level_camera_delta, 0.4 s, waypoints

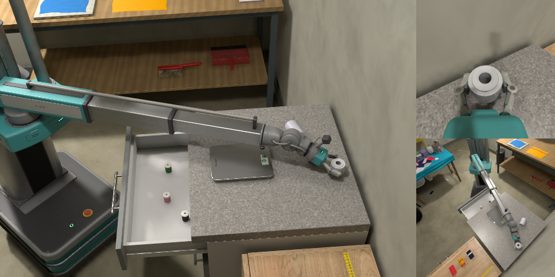R 403 1301 1153, 85 34 -40, -43 -1 -90, 48. Camera 2209, -3 70 71, 100 4 0

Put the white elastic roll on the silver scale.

R345482531495500490495
